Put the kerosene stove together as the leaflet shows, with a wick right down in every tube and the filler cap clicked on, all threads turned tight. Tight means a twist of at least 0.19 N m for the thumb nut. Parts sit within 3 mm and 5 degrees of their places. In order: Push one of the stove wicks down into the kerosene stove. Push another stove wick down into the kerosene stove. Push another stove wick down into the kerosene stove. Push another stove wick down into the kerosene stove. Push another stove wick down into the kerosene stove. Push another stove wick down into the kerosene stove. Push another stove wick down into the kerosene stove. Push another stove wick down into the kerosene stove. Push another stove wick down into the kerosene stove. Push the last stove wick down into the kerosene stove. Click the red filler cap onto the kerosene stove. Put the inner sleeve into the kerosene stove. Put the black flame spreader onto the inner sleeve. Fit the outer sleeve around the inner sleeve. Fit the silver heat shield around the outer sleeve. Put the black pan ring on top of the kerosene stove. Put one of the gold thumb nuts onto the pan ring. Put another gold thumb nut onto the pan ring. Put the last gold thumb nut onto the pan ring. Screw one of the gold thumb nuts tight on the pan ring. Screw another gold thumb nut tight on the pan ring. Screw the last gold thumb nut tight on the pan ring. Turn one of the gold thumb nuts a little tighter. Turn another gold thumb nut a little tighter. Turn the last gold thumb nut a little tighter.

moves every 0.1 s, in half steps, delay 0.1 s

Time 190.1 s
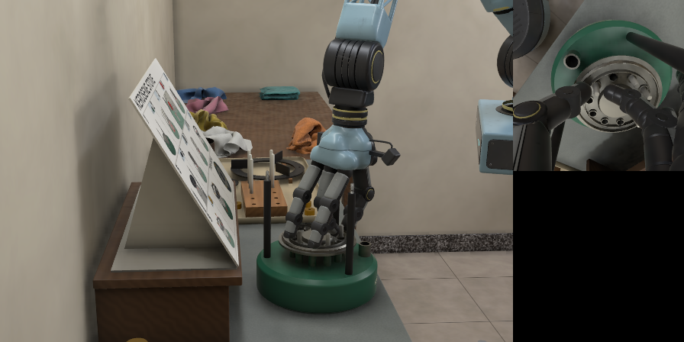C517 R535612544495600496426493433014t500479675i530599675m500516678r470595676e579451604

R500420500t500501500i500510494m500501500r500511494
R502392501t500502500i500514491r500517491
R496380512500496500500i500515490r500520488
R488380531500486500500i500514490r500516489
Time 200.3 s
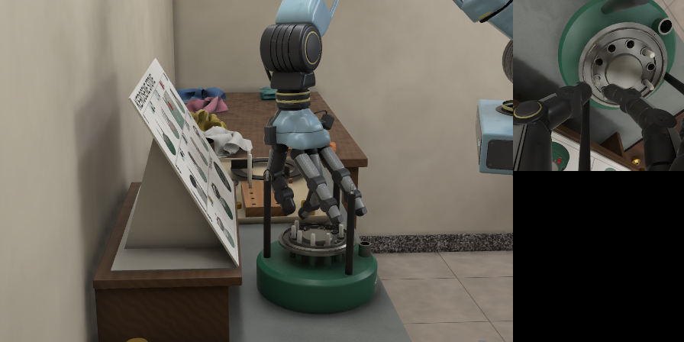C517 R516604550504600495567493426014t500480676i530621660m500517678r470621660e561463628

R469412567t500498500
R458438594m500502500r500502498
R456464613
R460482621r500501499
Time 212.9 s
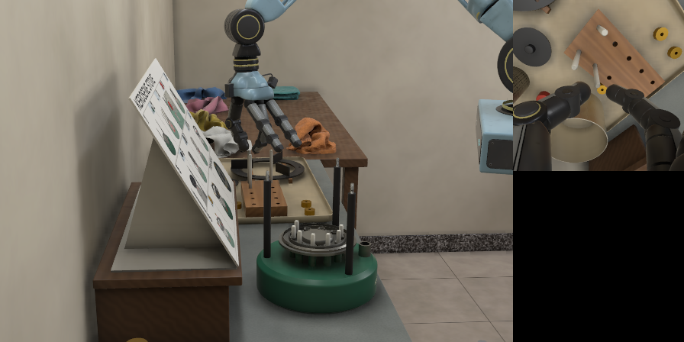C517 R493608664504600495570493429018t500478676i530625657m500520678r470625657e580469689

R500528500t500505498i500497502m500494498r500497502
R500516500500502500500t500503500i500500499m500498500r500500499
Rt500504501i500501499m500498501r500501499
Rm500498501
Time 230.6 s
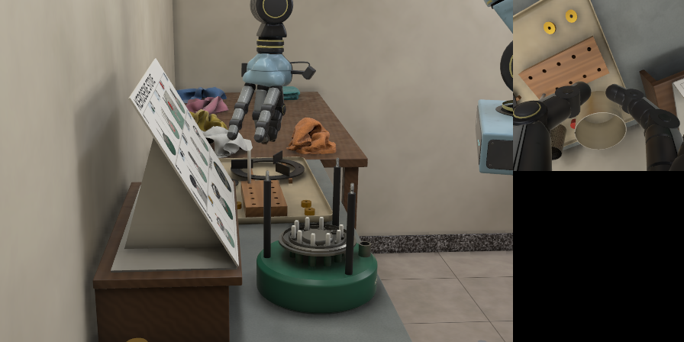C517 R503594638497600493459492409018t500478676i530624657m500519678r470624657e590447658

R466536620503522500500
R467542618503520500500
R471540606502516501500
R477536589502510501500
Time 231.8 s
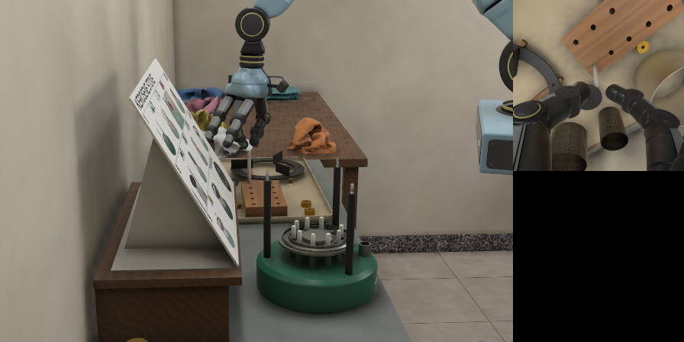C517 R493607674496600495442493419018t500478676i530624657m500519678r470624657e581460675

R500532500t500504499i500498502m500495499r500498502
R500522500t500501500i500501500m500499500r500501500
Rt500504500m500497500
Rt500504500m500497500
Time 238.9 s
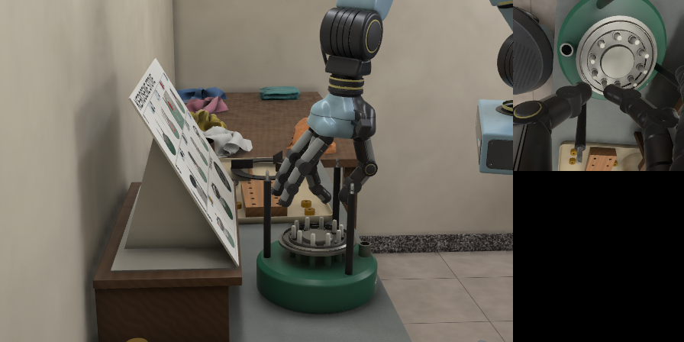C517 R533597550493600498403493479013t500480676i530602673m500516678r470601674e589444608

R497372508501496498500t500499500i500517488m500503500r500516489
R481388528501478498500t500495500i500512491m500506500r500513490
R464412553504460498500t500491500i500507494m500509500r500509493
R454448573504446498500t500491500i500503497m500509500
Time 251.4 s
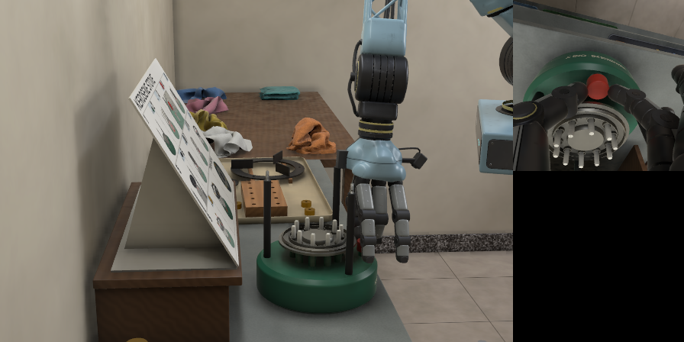C517 R546619545493599489522491403024t500475675i530594676m500522678r470594677e571455614

Rt500499500m500501500
Rm500501500
Rt500499500m500501500
Rt500499500m500502500
Rt500497500m500504500
hold
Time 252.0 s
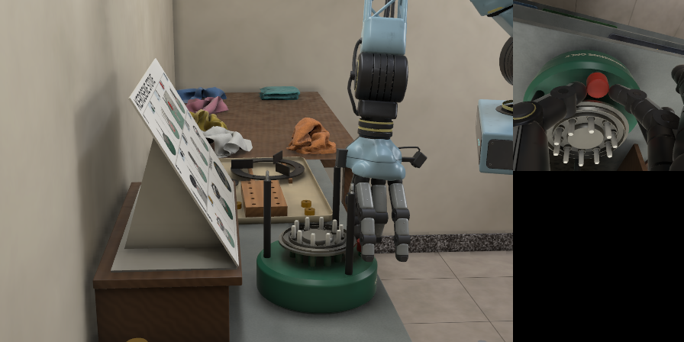C517 R546618545493599489522491403027t500473676i530594676m500523678r470594677e571455615

Ri500506497m500503500r500506497
Ri500516491r500516491
R500496500i500517491r500517491
R500472500i500516490r500516490
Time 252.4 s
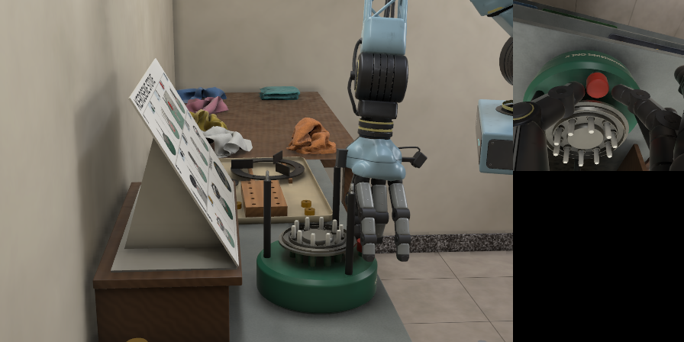C517 R546618545493599489522491403033t500471676i530600674m500527678r470600674e571455615

R499442502i500513491r500514491
R500410503i500512491r500512491
R500390500i500509493r500509493
R500382500500500500500i500506495e570458556
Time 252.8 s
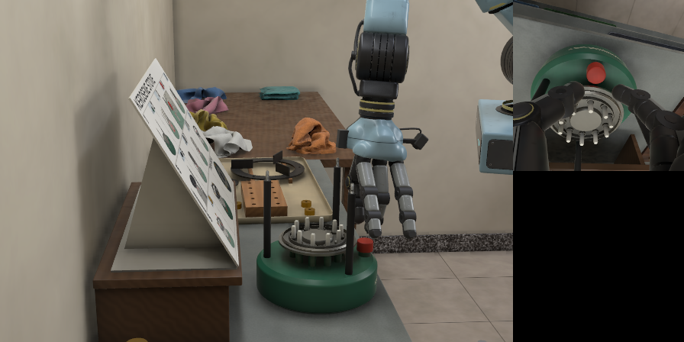C517 R546607545492599489522491403034t500470676i530619662m500527678r470620661e578449621

R500384500r500504496e571462549
R500402500r500502498e560470533
R500428500e544480521
R498460499r500503497
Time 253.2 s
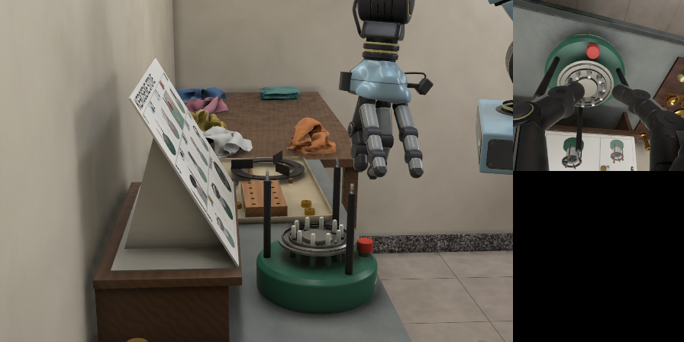C517 R546583545491599489522491403034t500470676i530624657m500527678r470623659e593441631

hold
hold
hold
hold
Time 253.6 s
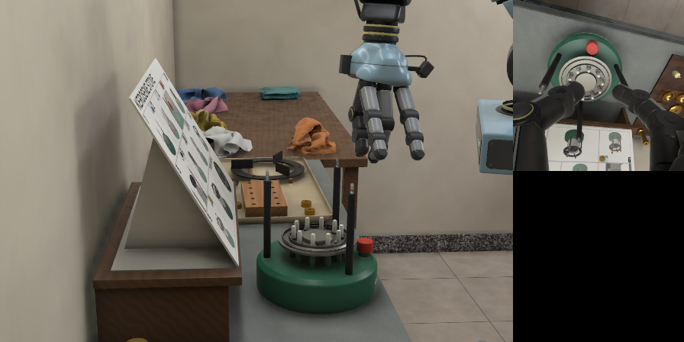C517 R546578544492599489522491403034t500470676i530624657m500527678r470622659e596439632

hold
Rt500497501i500499501m500503501r500502498
Rt500482505i500491507m500518504r500494504
Rt500459506i500479515m500535504r500482512
Rt500444500i500471518m500552500r500480513
Rt500452495i500475514m500547496r500479511
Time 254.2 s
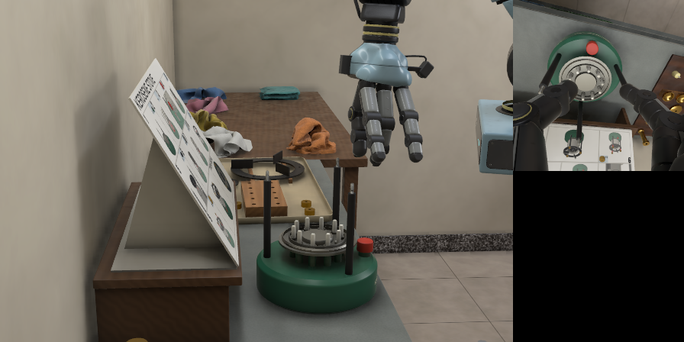C517 R546578545492599489522491403066t500455681i530616664m500544682r470612667e596440632

Rt500469493m500530495r500488505
Rt500487495r500496500
Rt500495498
hold
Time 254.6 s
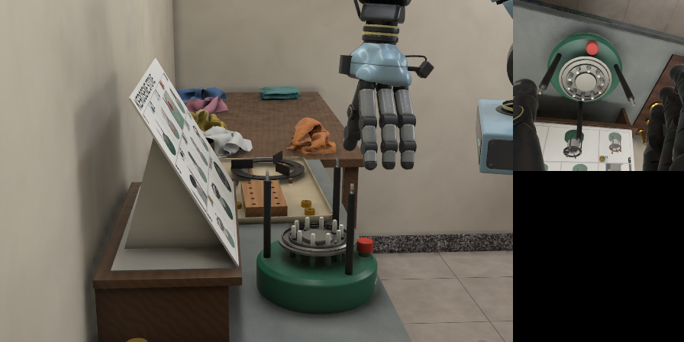C517 R546578545492599489522491403152t500409677i530592677m500590679r470588681e596440632

R493492512500502500500t500502499i500495500m500497499r500499498
R480480533500504500500t500506500i500492501m500493500r500494500
R462478559501508498500t500509500i500490500m500491500r500490500
R446488587502510497500t500510500i500490500m500490500r500490500
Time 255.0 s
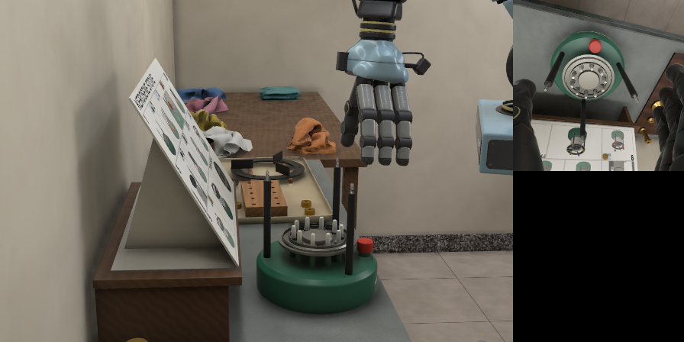C517 R544576547492599489521491403152t500411676i530586678m500586678r470587678e598439634

R434498603502512497500t500509499i500490499m500490499r500490499
R432500609501514498500t500508500i500490500m500490500r500490500
R434500608503514500500t500507500i500490500m500490500r500489500
R433500607504514498500t500506500i500489500m500489500r500489500
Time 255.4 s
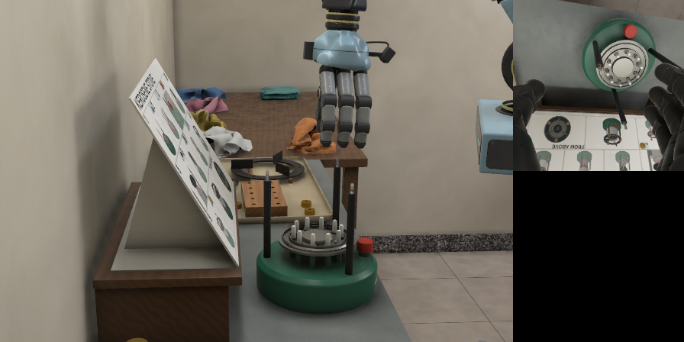C517 R531575568493599491512492401128t500422676i530573678m500573678r470573678e600439644

R430500608504514498500t500507499i500488500m500489500r500489500e486516547
R432502609504512498500t500507499i500488500m500489500r500489500
R433502607503512500500t500508499i500489500m500489500r500489500
R434506606503512500500t500509500i500495500m500489500r500489500
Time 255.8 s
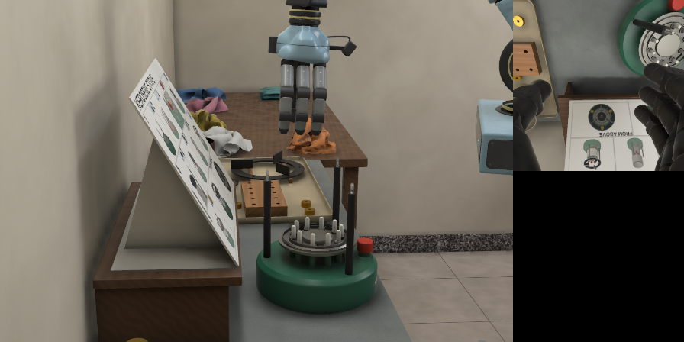C517 R516575591494600493503493400107t500430676i530559678m500560678r470560678e597442654

R433512607502514497500t500510500i500495500m500495500r500495500
R433518607502512497500t500511500i500495500m500496500r500496500
R432524604503512500500t500511500
R435528604503512500500t500500501i500499500
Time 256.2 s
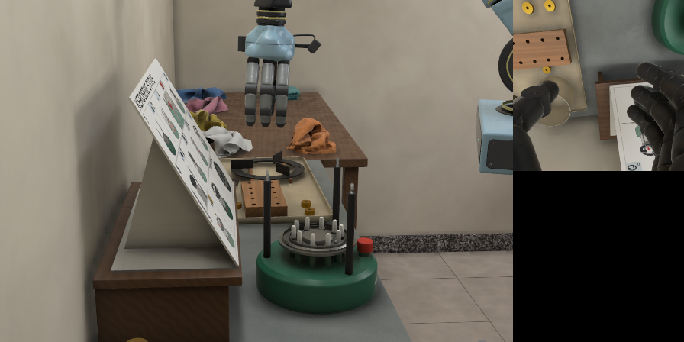C517 R501577614496600494493494400088t500440676i530552678m500551678r470551678e592448664

R436532602503510500500t500503500i500496500m500496500r500496500
R435538601503510500500i500499500m500499500r500499500e459548547
R435542601503510500500t500504500
R435544601503508500500t500500499
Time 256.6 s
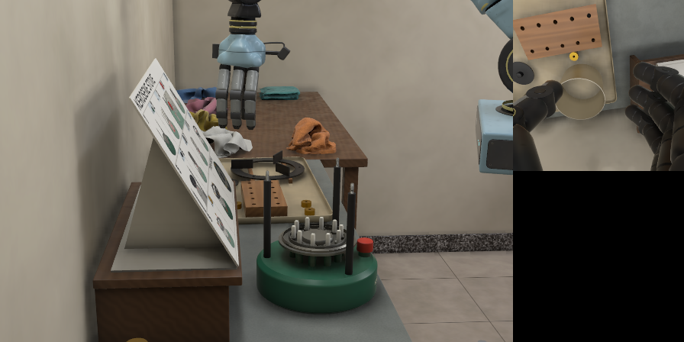C517 R487584636497600496485495401081t500444676i530548678m500548678r470548678e583458674

R436546600503508500500t500503500i500499500m500499500r500499500
R437546598503510500500i500501500m500501500r500501500
R436546600503510500500
R436544600503508500500
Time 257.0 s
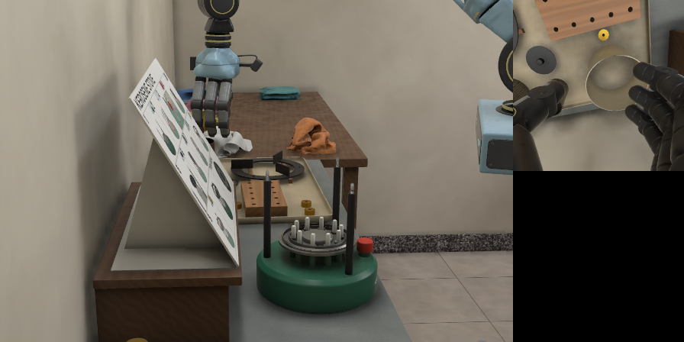C517 R473593658498600497479497402079t500447676i530549678m500549678r470548678e574470683

R436544597503508500500e459572534
R436546597502510501500
R447548583502508501500
R464550553502504501500
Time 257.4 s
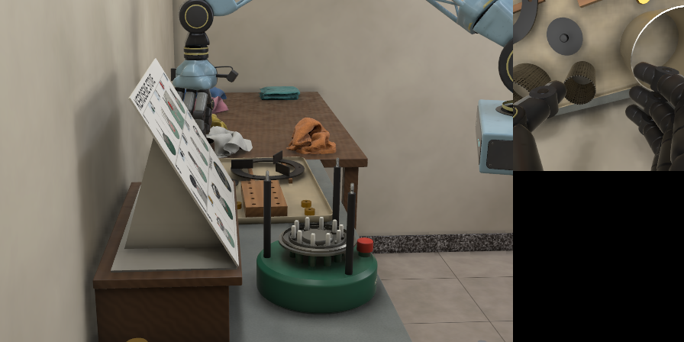C517 R459603679500600497472497404078t500448676i530549678m500549678r470549678e564486690

R479538524
R491518508
hold
hold
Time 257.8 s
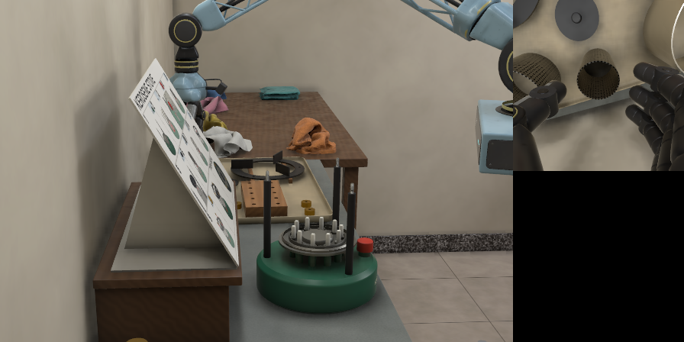C517 R454611687500600498470498405078t500448676i530549678m500549678r470549678e560495692

hold
hold
hold
R501498496
hold
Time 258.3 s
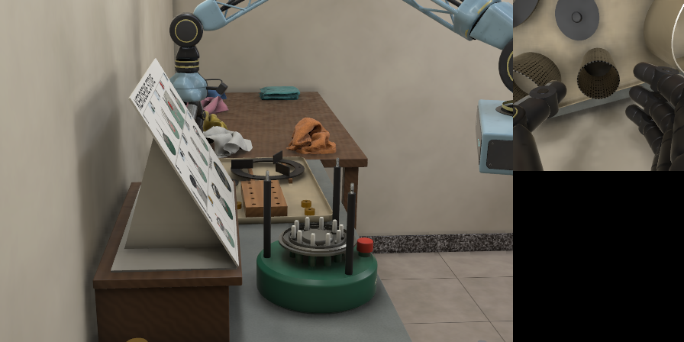C517 R454611687499600498470498405078t500448676i530549678m500549678r470549678e560494692

hold
hold
R499518502
R499534502501502498500
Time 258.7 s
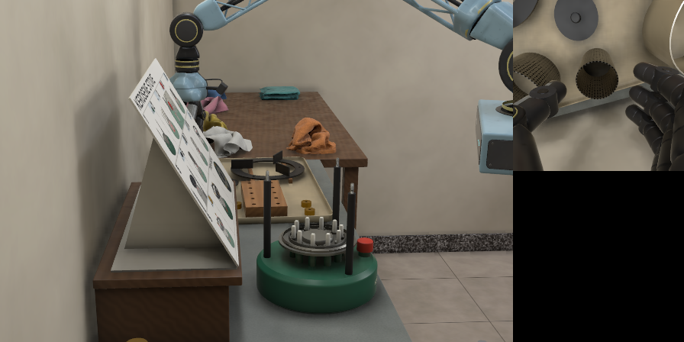C517 R454611687499600498470498405078t500448676i530549678m500549678r470549678e560494692

R497548500
R498548499
R500540500
R502528501t500502500i500498500m500498500r500498500
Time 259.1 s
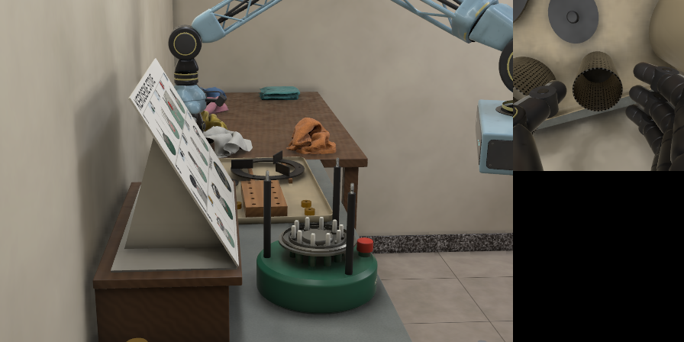C517 R454621687500600499469499405078t500448676i530549678m500549678r470549678e556499692

R500514500t500505500i500495500m500495500r500495500
R500504500t500508500i500491500m500491500r500491500
Rt500511500i500489500m500489500r500489500
Rt500512500i500488500m500489500r500489500
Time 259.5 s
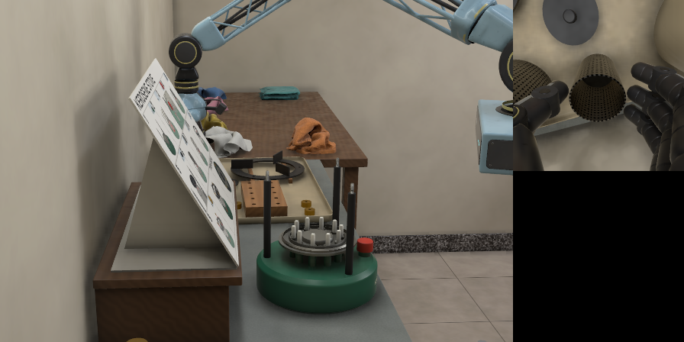C517 R454623687500600499469499405070t500452676i530545678m500545678r470545678e556500692

Rt500501500i500499500m500499500r500499500
Rt500503499i500501500m500498499r500501499
Rt500507498i500501499m500495498r500500499
Rt500511498i500497499m500493499r500497499
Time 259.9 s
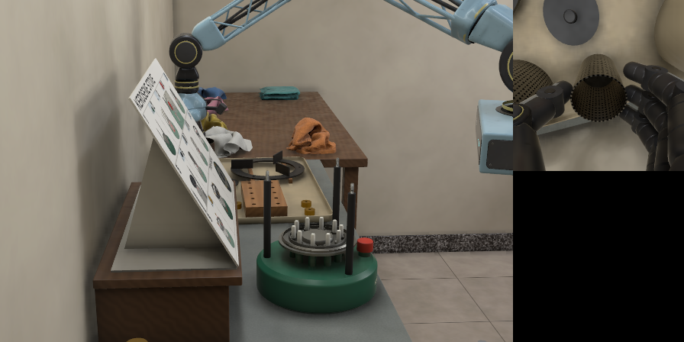C517 R454623687500600499469499405062t500457676i530539678m500542678r470539678e556500692

R500494500
R501484498t500511499i500495500m500489499r500495500
R506458495t500510498m500487498r500495500
R519432489i500496500m500485498e529456502
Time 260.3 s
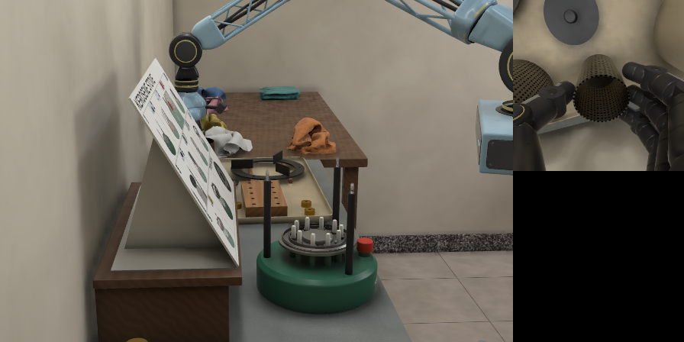C517 R454622687500600499469499405060t500460676i530535677m500543679r470535677e556499692

R544420469500498500500t500510498i500497500m500484498r500497500
R572424449i500497500
R587432436498498499500t500511498m500483497r500498499
R591436434498498499500
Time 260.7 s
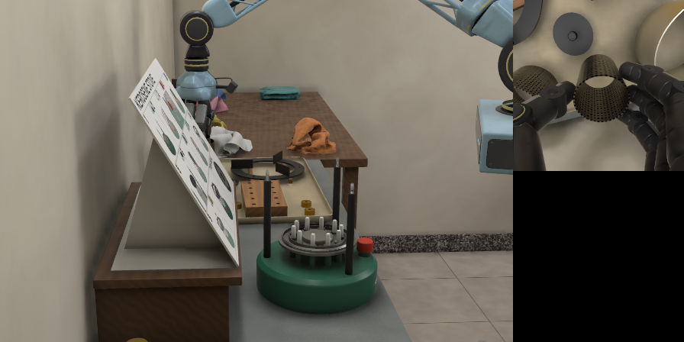C517 R463607681499600499470499405059t500461676i530532677m500543679r470532677e566485691

R589444430498498499500
R585448419498496499500
R581456408e551436463
R572464399
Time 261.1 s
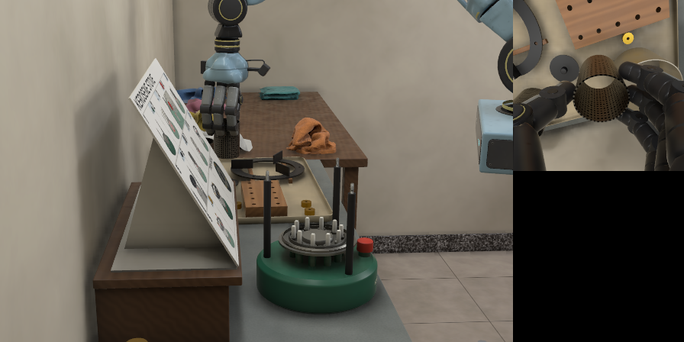C517 R482595665498600499472499404059t500460676i530532678m500543679r470531677e580466684

R563474392498498496500
R552482383500496497500
R543490379498496499500
R537496377498496499500
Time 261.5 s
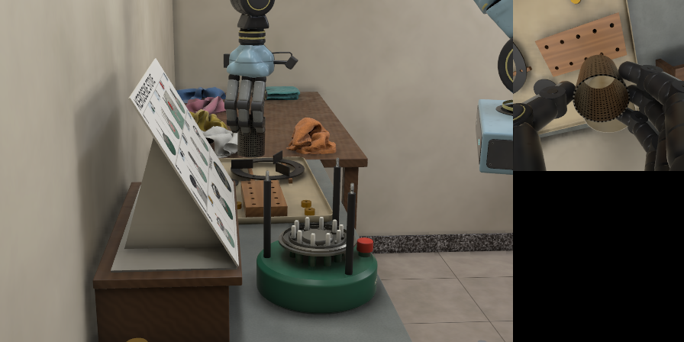C517 R496589643499600499474499404059t500460676i530532678m500543679r470531677e587455673

R532498376
R531500375498498499500e485492453
R533500374498498499500
R534500377498496499500
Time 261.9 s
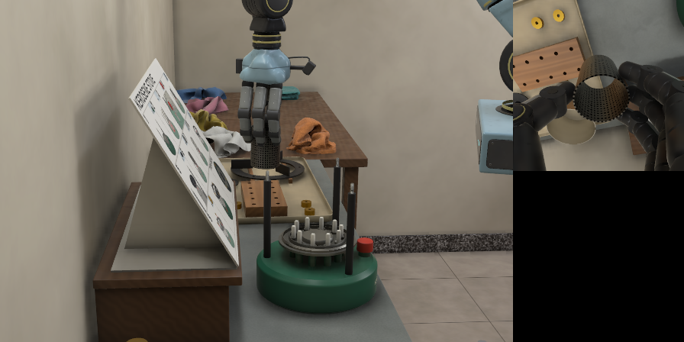C517 R504589616499600499476499403059t500460676i530532678m500543679r470531677e586451661

R534500377
R532498376
R531498378497496500500
R532500376
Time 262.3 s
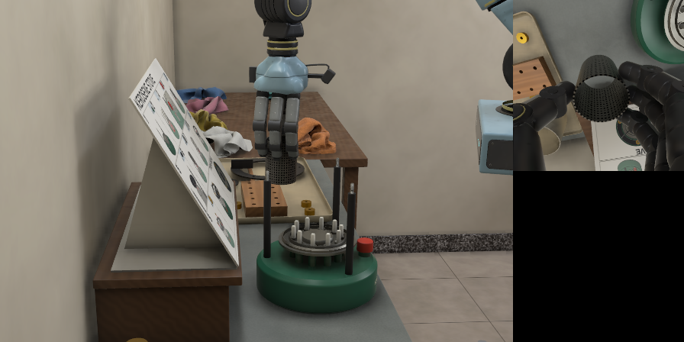C517 R512589587500600499478499403059t500460676i530532678m500543679r470531677e581449646

R534500377500496500500e473508444
R532498376
R531500378
R532504386498498499500
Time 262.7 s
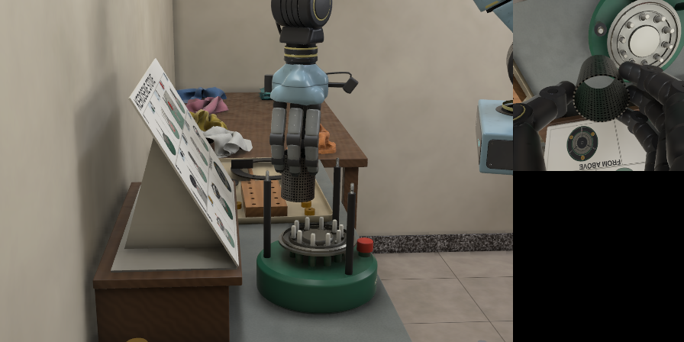C517 R518589563500600499480499402059t500460676i530532678m500543679r470531677e577451636

R524514413497496500500
R514526445
R508520476
hold
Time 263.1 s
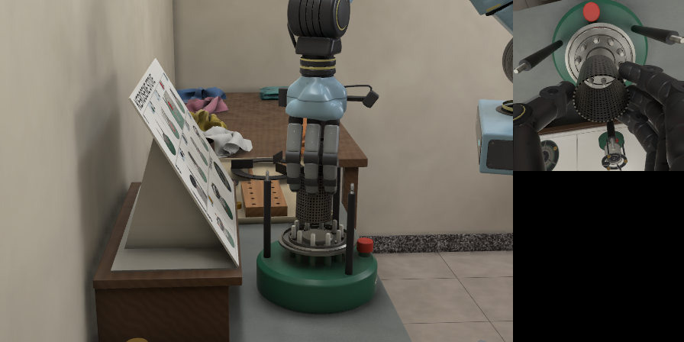C517 R524592544500600499482499402059t500460676i530532678m500543679r470531677e571454625

R500498500
hold
hold
hold
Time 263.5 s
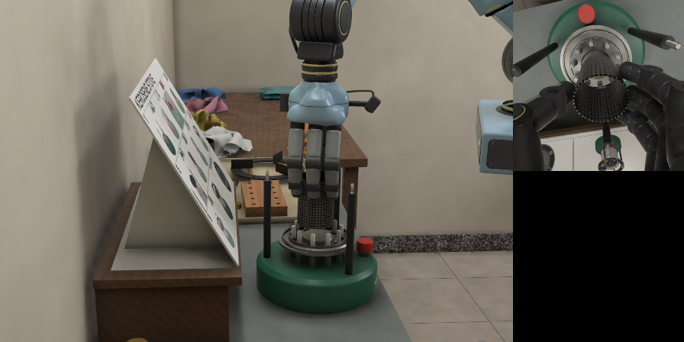C517 R524593543500600498481498402059t500460676i530532678m500543679r470531677e571454624

R505510506498500499500
R508522509497500498500
R507526508i500498499r500500501
R503522502t500508498m500488498
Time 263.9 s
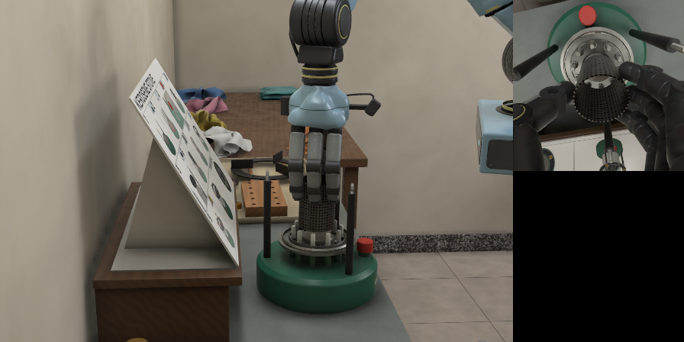C517 R525595544500600497481497402059t500460676i530532678m500543679r470531677e570455625

R500518500t500503500i500499500m500496500r500499500
R499514502t500499500i500501500m500501500r500500499
R499512502
R500512500t500499500i500502500m500501500r500501500
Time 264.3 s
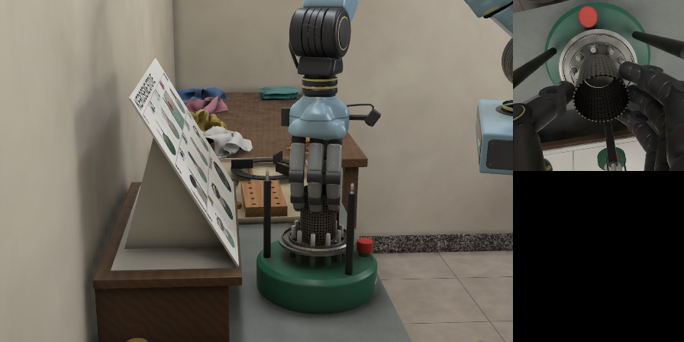C517 R525600544501600497481497402061t500459676i530532677m500544679r470532677e568457624

Rr500502500
Rt500497500i500503500m500503500r500504500
Rt500493499i500509500m500507499r500510500
Rt500491500i500513501m500508500r500513501
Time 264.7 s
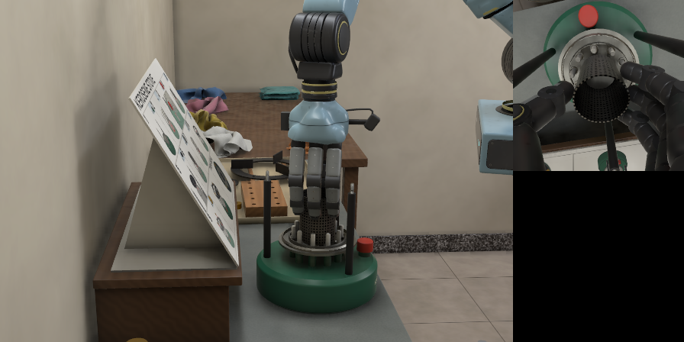C517 R525601544501600497481497402064t500458676i530534677m500545679r470534677e567457624

Rt500494500m500505499r500511501
Ri500507500m500501499
R500496500m500498500
R500478500m500497500
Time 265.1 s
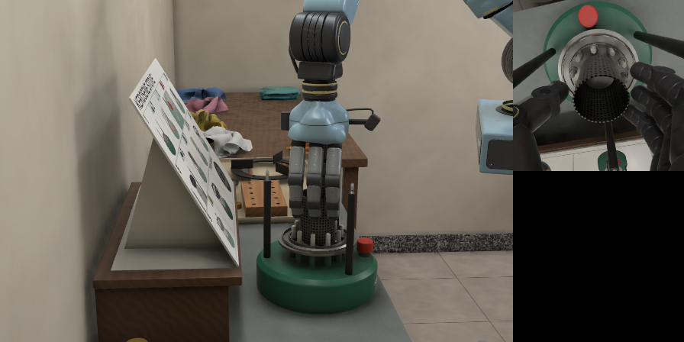C517 R525601544501600497481497402078t500451676i530546678m500552678r470546678e567457624

R502452501m500497500r500501500e522482517
R502424501m500497500e536472522
R499410502e544468521
R500418500e541470516
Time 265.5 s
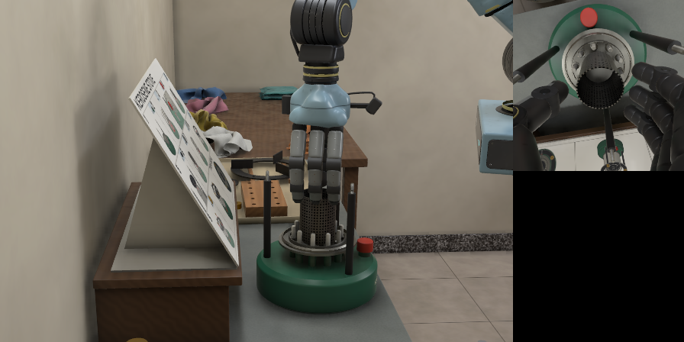C517 R525592544500600496482497402075t500451676i530547678m500549678r470547678e572454627

R500438500
R499466502
hold
hold
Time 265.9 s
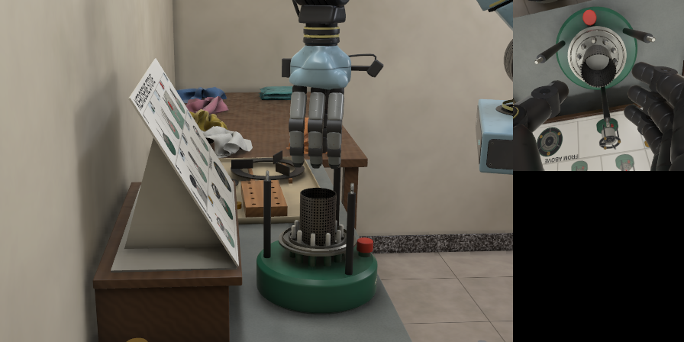C517 R525578544500600496482497402074t500450676i530548678m500548678r470547678e579449629

R500502500
hold
hold
Rt500497501i500504501m500502501r500505501
Rt500487504i500520502m500512503r500520502
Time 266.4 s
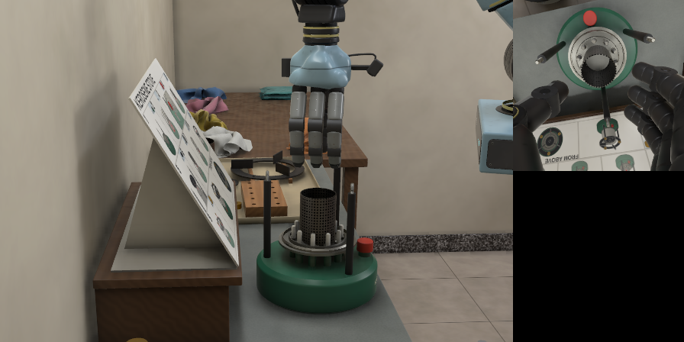C517 R525578544501600497482497402074t500450676i530548678m500548678r470547678e579449629

Rt500476504i500549496m500528503r500545498
Rt500467501i500562485m500535500r500566482
Rt500471498i500549482m500530497r500549482
Rt500480497i500529484r500528485
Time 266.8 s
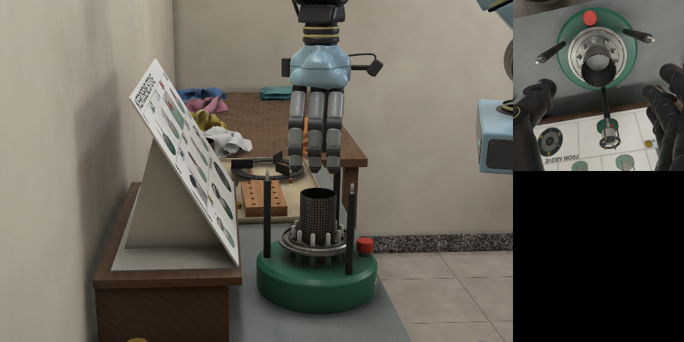C517 R525578544501600497482497402121t500429680i530592676m500573682r470591677e579449629

Rt500489497i500516488r500514489
Rt500493498
Rt500497498i500504496
R496492515500504500500t500502499m500497499
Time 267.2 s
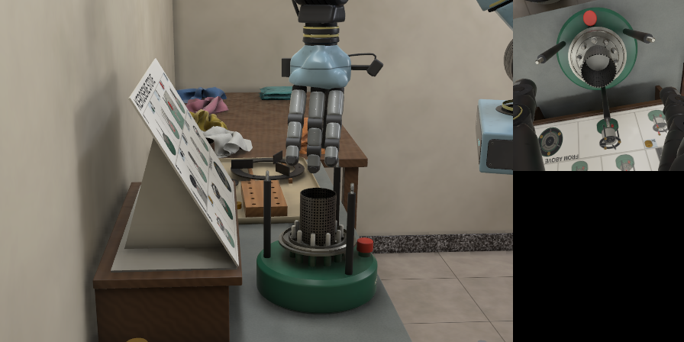C517 R525578544501600497482497402152t500409677i530623658m500590679r470622659e579449629

R487480540500508500500t500507500m500494500
R477478576499516502500t500509500m500491500
R466488607499522502500t500510500m500490500
R459496625500528500500t500509499m500489499
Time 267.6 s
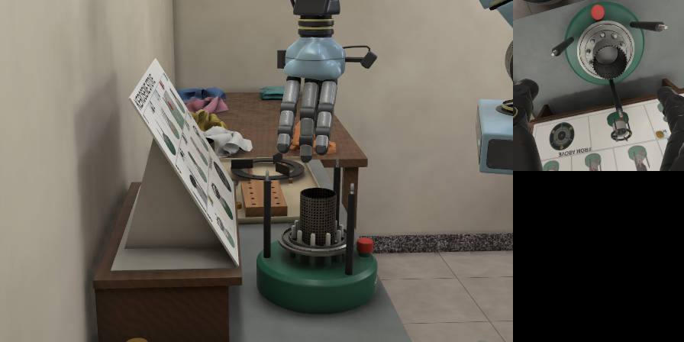C517 R521575556499600496473496404143t500416677i530625657m500582679r470624657e585445636

R457500631500528500500t500508499m500490499
R460500631500528500500t500507499m500490499e526494548
R460500631500528500500t500506500m500490500
R457500631500528500500t500507500m500489500
